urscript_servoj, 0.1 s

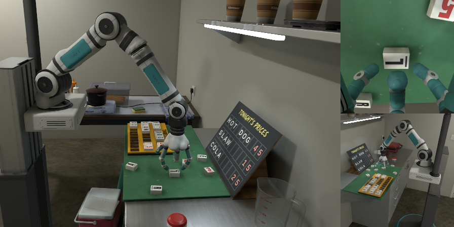R joints 20 41 101 0 37 37, 568 -183 53, 0 0 -100, 55 -83 0, 99, tips 0 -119 127, 112 -36 129, 19 26 146, 13 -17 93, -35 -12 147. Torso joints 806. Base. Camera 365 -1251 653, 15 93 -32, 99 -14 5
servoj([0.3476, 0.7203, 1.7680, 0.0029, 0.6524, 0.6381])
rq_move(96)
set_thumb([0.000, -0.119, 0.127])
set_index([0.112, -0.036, 0.129])
set_middle([0.019, 0.026, 0.146])
set_ring([0.013, -0.017, 0.093])
set_little([-0.035, -0.012, 0.147])
set_torso([0.806])
set_base([0.000, 0.000, 0.0000])

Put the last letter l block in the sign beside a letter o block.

servoj([0.3469, 0.7497, 1.7599, 0.0031, 0.6309, 0.6387])
rq_move(95)
set_thumb([0.000, -0.118, 0.127])
set_index([0.112, -0.036, 0.130])
set_ring([0.013, -0.016, 0.093])
set_base([0.000, 0.000, 0.0001])
